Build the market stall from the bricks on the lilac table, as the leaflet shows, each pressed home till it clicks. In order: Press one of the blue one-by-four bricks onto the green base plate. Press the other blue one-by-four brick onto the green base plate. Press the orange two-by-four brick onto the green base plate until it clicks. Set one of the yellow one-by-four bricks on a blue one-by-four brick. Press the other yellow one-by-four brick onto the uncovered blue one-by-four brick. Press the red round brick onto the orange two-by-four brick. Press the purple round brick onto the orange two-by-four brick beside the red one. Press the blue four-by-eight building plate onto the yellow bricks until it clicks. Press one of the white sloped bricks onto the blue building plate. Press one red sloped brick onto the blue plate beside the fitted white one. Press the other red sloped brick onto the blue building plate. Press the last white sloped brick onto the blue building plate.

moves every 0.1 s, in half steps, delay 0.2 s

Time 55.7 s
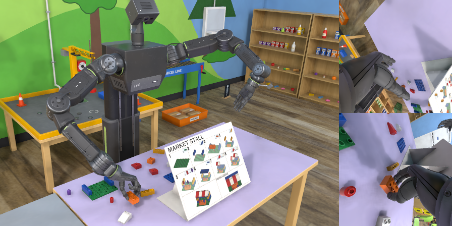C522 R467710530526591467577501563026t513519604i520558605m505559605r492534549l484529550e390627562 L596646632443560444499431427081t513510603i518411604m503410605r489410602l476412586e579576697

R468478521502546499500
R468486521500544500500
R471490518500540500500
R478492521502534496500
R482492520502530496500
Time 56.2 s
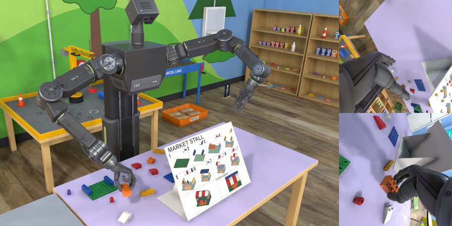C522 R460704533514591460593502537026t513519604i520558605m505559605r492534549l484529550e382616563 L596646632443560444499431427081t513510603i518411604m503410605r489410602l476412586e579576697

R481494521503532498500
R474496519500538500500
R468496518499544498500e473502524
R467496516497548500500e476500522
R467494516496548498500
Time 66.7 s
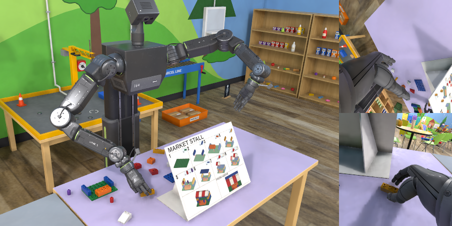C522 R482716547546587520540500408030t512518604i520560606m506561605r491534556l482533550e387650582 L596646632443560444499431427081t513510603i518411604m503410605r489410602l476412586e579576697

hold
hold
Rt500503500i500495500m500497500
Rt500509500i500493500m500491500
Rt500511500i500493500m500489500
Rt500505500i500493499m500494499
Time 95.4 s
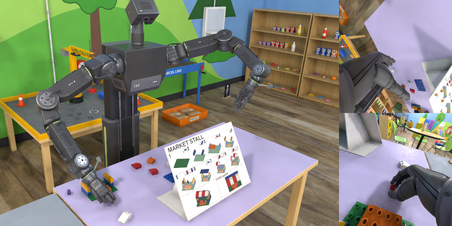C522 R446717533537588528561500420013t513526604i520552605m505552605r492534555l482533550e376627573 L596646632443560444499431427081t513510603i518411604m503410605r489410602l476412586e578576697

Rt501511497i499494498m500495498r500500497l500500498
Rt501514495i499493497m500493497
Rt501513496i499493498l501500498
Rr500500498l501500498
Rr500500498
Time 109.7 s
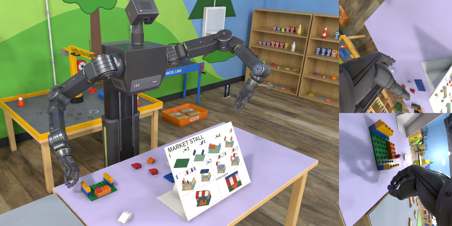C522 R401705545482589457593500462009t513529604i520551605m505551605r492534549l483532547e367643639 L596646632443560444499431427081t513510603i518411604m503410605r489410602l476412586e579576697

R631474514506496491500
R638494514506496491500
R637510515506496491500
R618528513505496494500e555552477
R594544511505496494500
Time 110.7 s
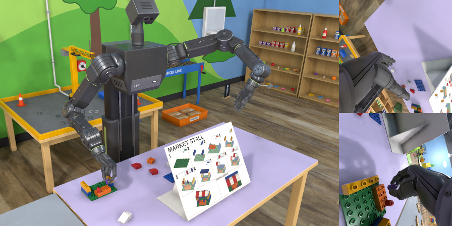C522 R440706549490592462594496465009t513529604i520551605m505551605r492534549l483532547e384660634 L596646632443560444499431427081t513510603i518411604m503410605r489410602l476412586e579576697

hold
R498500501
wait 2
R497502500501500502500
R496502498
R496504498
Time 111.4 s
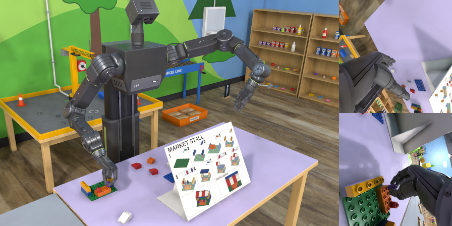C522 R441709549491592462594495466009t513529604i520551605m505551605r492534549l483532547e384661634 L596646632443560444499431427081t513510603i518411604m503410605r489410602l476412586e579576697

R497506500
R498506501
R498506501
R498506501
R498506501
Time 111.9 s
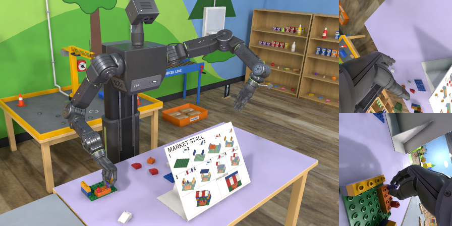C522 R440710549490592463594496466009t513529604i520551605m505551605r492534549l483532547e384661634 L596646632443560444499431427081t513510603i518411604m503410605r489410602l476412586e579576697

R498508501
R498508501
hold
hold
hold
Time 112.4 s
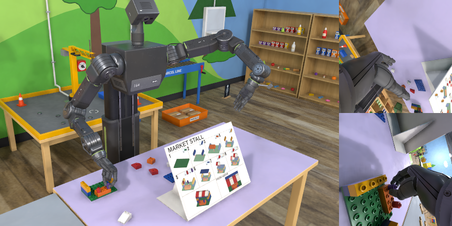C522 R440711549490592463594496466009t513529604i520551605m505551605r492534549l483532547e385661634 L596646633443560444499431427081t513510603i518411604m503410605r489410602l476412586e579576697

R497500500t501507498i499496499m500496499l500499501
R497498500t500502500i500499500m500499500l500500501
Rt500499500i500501500m500501500l500501500
R498494501t500499500i500501500m500501500l500501499
R498480501t500498500i500502500m500502500
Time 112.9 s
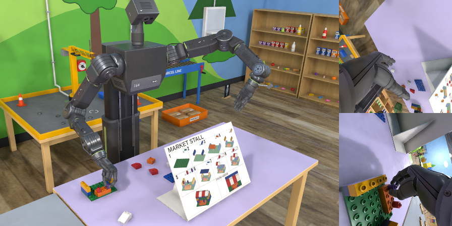C522 R440711549490592463594496466010t512528604i520552605m506551605r492534549l483531548e385661634 L596646633443560444499431427081t513510603i518411604m503410605r489410602l476412586e579576697

R496464501t500498500i500502500m500502500
R488454501t500494500i500506500m500506500r500500501l501500501
R478458501t500493500m500506500r500500503l500500501
R471480501m500505500l500501502
R471504501l500501502e486490505
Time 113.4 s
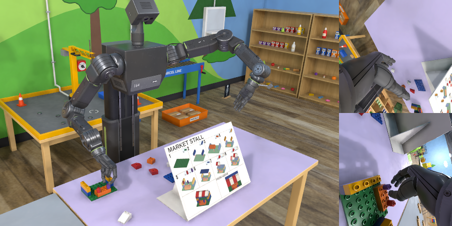C522 R439706549490592463594496466020t512524604i520556605m506556605r492534549l483532547e383660634 L596646632443560444499431427081t513510603i518411604m503410605r489410602l476412586e579576697

R478518501i500501500r500500502l500501502
R488522501
R496516501r500500502
R498512501
Ri500501501r500500502
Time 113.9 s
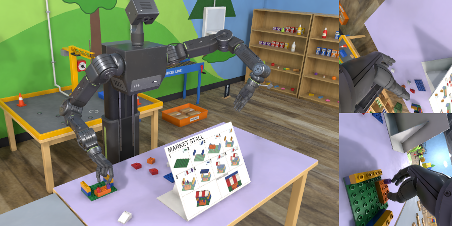C522 R435706549490592463594496466027t512520604i520559605m506559605r492534553l482533550e380658634 L596646633443560444499431427081t513510603i518411604m503410605r489410602l476412586e579576697

hold
R496506501
R494498499i501502501
R494490499i502502501
R497480500i502502501
hold
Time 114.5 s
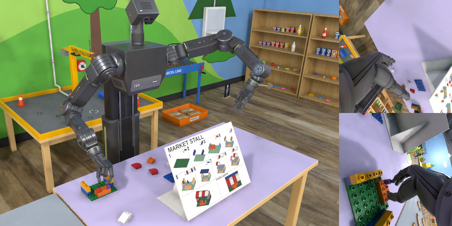C522 R435706549491592463594495466027t512519604i519559605m506559605r492534555l482533550e380658635 L596646633443560444499431427081t513510603i518411604m503410605r489410602l476412586e579576697

R498486501i499500500
Ri499499499
hold
hold
hold
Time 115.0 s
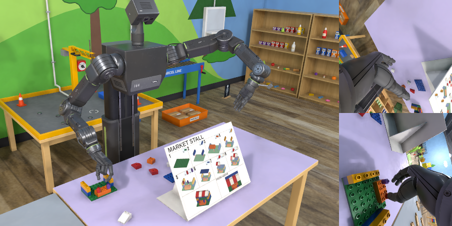C522 R435703549490592463594496466027t512519604i520560605m506559605r492534555l482533550e380657634 L596646633443560444499431427081t513510603i518411604m503410605r489410602l476412586e578576697

R498494501
R498488501
R498470501
R498452501
R498438501
R498436501e491494491
R498454501
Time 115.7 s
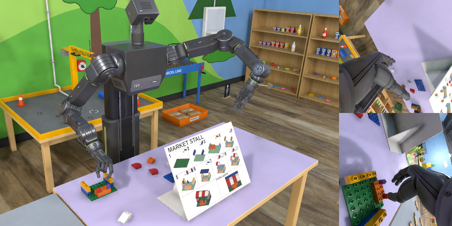C522 R435698549490592463594496465027t512519604i520560605m506559605r492534555l482533550e378656634 L596646632443560444499431427081t513510603i518411604m503410605r489410602l476412586e579576697

hold
hold
hold
R498498501
hold
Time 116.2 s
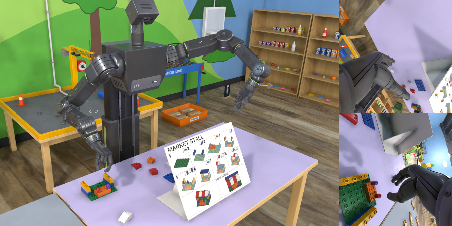C522 R435691549490592463594496466027t512519604i520560605m506559605r492534555l482533550e378656633 L596646632443560444499431427081t513510603i518411604m503410605r489410602l476412586e579576697

Rt500499501i500501501
Rt500493501i499509502m499494497
Rt500482501i496519501m499484483
Rt501475499i495524498m499478467
Rt501477498i495520497m500484466
Rm500494477
Ri498505499m501500489
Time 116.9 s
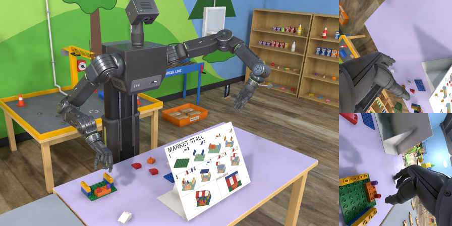C522 R435691549490592463594496465043t512504606i517577606m504543588r492534555l482533550e377656633 L596646632443560444499431427081t513510603i518411604m503410605r489410602l476412586e579576697

Rm501500495
Ri499500500
R512502506503494500500t500508500i499495501
R537504517506486498500t500512497i500490499
R567508531509474499500t500514490i500489495
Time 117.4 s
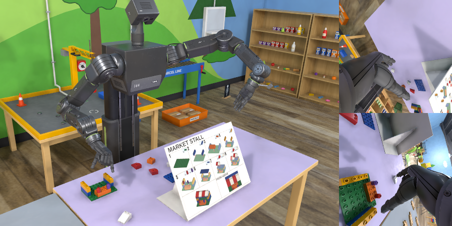C522 R435691549490592463594496465060t513490603i513589604m505537563r492534555l482533550e377656633 L596646632443560444499431427081t513510603i518411604m503410605r489410602l476412586e579576697

R590510543513464498500t500513487i500488488
R605512550516458498500t500511490i500490488e519520442
R612514552516456498500t500511495i500490492
R615514553517454500500t501510498i501490497
R615514553517454500500t501510499i501490499
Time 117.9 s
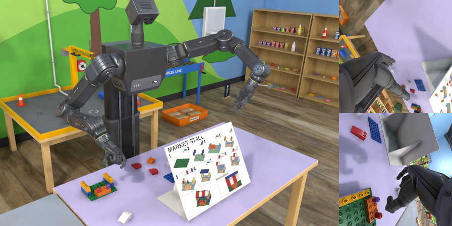C522 R449693555497595468598497482031t513509592i513570594m506536563r492534555l482533550e379658626 L596646632443560444499431427081t513510603i518411604m503410605r489410602l476412586e579576697

R616512554517454503500t500500499i500499499
R616512554517454503500t500501499i501498499m500500498r500500499l500500499e559520403
R619512555517452503500t500498500i501496500m500500499r500500501l500500501e564512390
R619512555517452503500t500501501i500496501e569500376
R616514554516454505500t500503501i500496501m500500501l500500501e583496383
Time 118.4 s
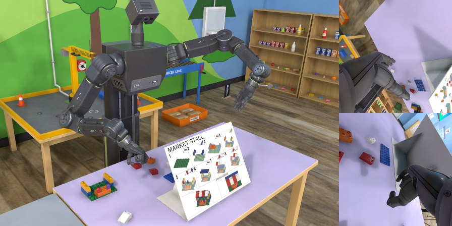C522 R473696566504598479599499514018t514518590i514562591m506536562r492534555l482533550e388663610 L596646632443560444499431427081t513510603i518411604m503410605r489410602l476412586e579576697

R615512553515454507500t500501500i500499500e597492388
R616512554515454507500t500504498i500496498m500500499r500500499l500500499e613486396
R619512555513454508500t500501500i500499500m499500500r499500500e625480403
R611520551513456508500t500501500i500498500e629476419
R598534543511462509500t501503499i501496499m500500499r500500499l500500499e624484450
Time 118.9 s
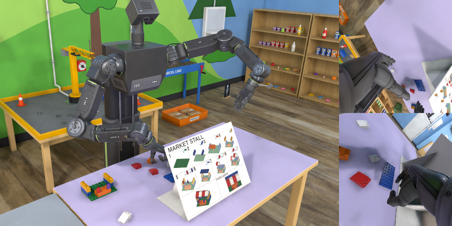C522 R500700578504600493588500548012t514522590i515555591m506536562r492534555l482533550e411662583 L596646632443560444499431427081t513510603i518411604m503410605r489410602l476412586e578576697

R575548532509470506500t501501500i500501500m500500501r501500500l501500500
R547558520m500500501
R523560511t500499501r500500501l500500501
R506558505
R500544503
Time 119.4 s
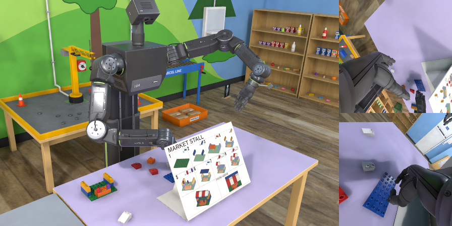C522 R517708585499600500575501566010t515523590i515555591m505536562r492534555l482533550e428661577 L596646632443560444499431427081t513510603i518411604m503410605r489410602l476412586e578576697

R498528501
hold
hold
hold
hold
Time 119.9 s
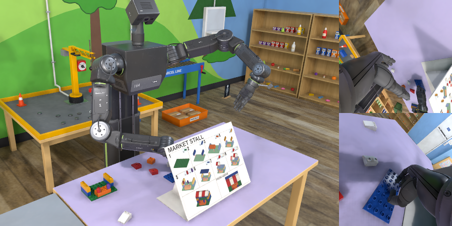C522 R518716586499600500575500567011t515523591i515556591m505536563r492534556l482533550e430663580 L596646633443560444499431427081t513510603i518411604m503410605r489410602l476412586e578576697

R497510500
R496522498
R497528500
R497526500
R497518500
hold
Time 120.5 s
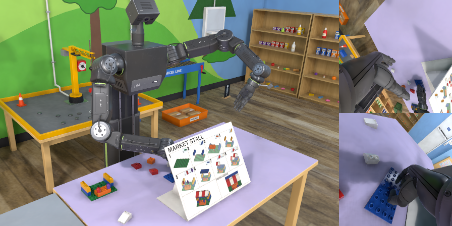C522 R518719586499600500575500567011t515523591i515556591m505536563r492534556l482533550e430663580 L596646633443560444499431427081t513510603i518411604m503410605r489410602l476412586e578576697

hold
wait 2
Rt500503500i500498500
Ri500498499m500500499r500500499l500500499
Rt500504499i500496499m500500497r500500497l501500498
hold
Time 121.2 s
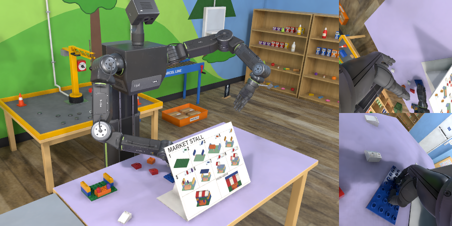C522 R517721586499600500575501567010t515523590i515556591m505536563r492534556l482533550e431663581 L596646633443560444499431427081t513510603i518411604m503410605r489410602l476412586e578576697

Rt500503499m500500497l501500498
Rt500504499m500500497r500500498l500500498
Ri500497499r500500498l500500498
Rm500500497r500500498l500500498
Rr500500498l500500498
hold
Rm500501499r500501498l501500501
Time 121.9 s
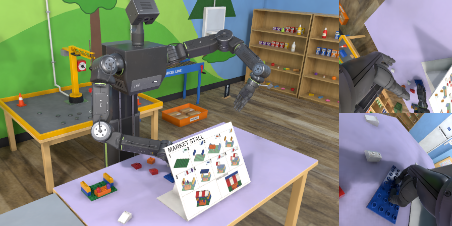C522 R517721586500600500575501567007t515525590i515553591m505536556r492534551l482533546e431663581 L596646633443560444499431427081t513510603i518411604m503410605r489410602l476412586e578576697

Rt500502499
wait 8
R498474501
R498448501
R497420500l500499501
R492408499
R475408493500498500500
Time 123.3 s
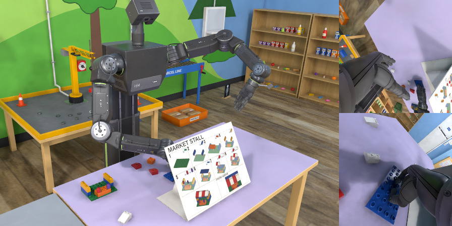C522 R518718586500600500575501566007t514525589i515553591m505537555r492534549l483533546e430663580 L596646632443560444499431427081t513510603i518411604m503410605r489410602l476412586e578576697

R452414485e453460452
R418436473e423454452
R391458462501502502500e396450459
R372476457
R366484454
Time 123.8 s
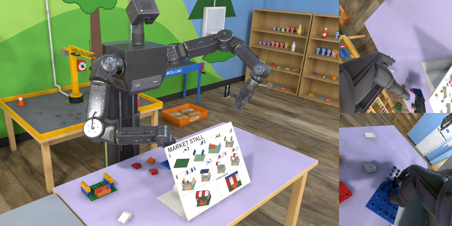C522 R512701584500600499574501567007t514525589i515553591m505537555r492534549l482532547e422657573 L596646633442560444499431427081t513510603i518411604m503410605r489410602l476412586e578576697

R366488454
R366490454
R366492454500500500500
R364496452500502500500
R363500454
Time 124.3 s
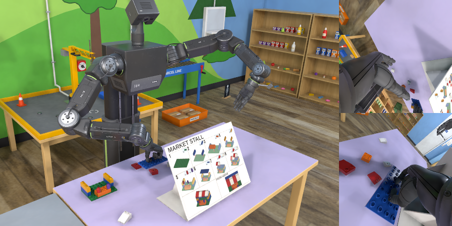C522 R483697574500600499575501566007t514525589i515553591m505537555r492534549l482532547e393641569 L596646632442560444499431427081t513510603i518411604m503410605r489410602l476412586e578576697

R364502452
R364506452
R366508451
R367510453
R370512453498502501500
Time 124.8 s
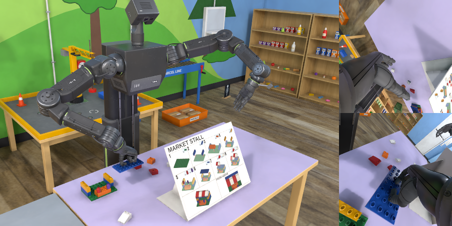C522 R455697564500600500576500565007t514525589i515553591m505537555r492534549l482532547e376617569 L595646632443560444499431427081t513510603i518411604m503410605r489410602l476412586e578576697

R378520457
R393528461
R427538474
R459542488
R483532497
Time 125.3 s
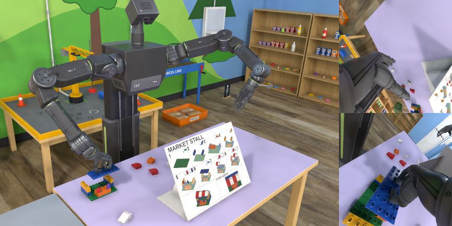C522 R432700556500600500576500565007t514526589i515553591m505537555r492534549l482532547e375601566 L596646632443560444499431427081t513510603i518411604m503410605r489410602l476412586e578576697

R494518502
hold
hold
hold
R502500503504498505500
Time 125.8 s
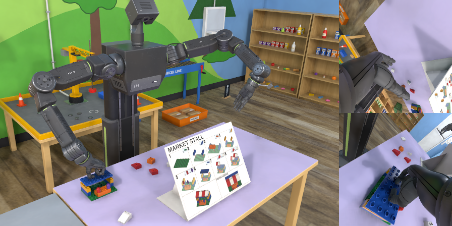C522 R427706554500600500576500565007t514525589i515553591m505537555r492534549l482532547e374606567 L595646632443560444499431427081t513510603i518411604m503410605r489410602l476412586e578576697

R504502505506496508500i500499499
R502506503506496508500
R500510503
hold
R500504503
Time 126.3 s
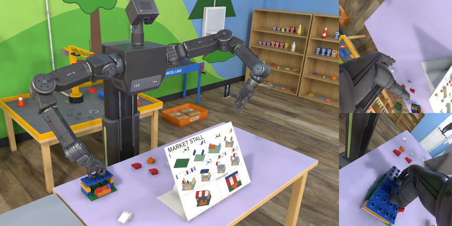C522 R427707555497600502575501566007t515526589i515553590m505537555r492534549l482532547e374609568 L595646632443560444499431427081t513510603i518411604m503410605r489410602l476412586e578576697

hold
hold
hold
R498500501
R497502500499498498500
R497504500
